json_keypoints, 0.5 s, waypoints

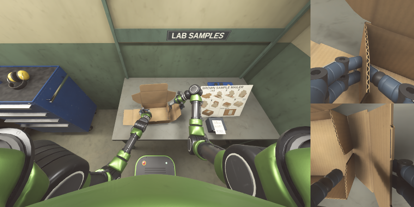R 533 -169 128, -1 17 -99, 8 -98 -17, 53, tips 0 -35 145, 12 35 147, -12 35 146. L 551 106 44, 76 30 -58, 39 -92 3, 0, tips 0 7 144, 12 -6 145, -12 -7 146. Base. Head 0 58. Camera 99 0 887, 53 0 -85, 0 -100 0
{"right": {"points": [534.3, -188.4, 246.2, 529.8, -132.8, 133.8, 535.6, -204.3, 121.8], "thumb": [0.0, -35.2, 145.2], "index": [11.5, 34.6, 146.5], "middle": [-11.5, 34.8, 146.4]}, "left": {"points": [460.2, 70.6, 113.5, 555.1, 97.2, 44.2, 547.3, 115.7, 43.6], "thumb": [0.0, 7.3, 144.1], "index": [11.5, -6.3, 144.6], "middle": [-11.5, -6.9, 146.3]}, "base": [0.0, 0.0, 0.000], "head": [-0.001, 1.012]}

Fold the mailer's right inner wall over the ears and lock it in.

{"right": {"points": [525.6, -78.6, 267.3, 522.1, -36.5, 151.8, 526.4, -90.0, 144.8], "thumb": [0.0, -32.7, 145.7], "index": [11.5, 32.4, 147.0], "middle": [-11.5, 32.4, 146.8]}, "left": {"points": [460.5, 70.5, 106.0, 554.3, 96.9, 35.2, 546.5, 115.4, 34.6], "thumb": [0.0, -16.4, 129.5], "index": [11.5, 12.9, 135.9], "middle": [-11.5, 13.5, 135.2]}}
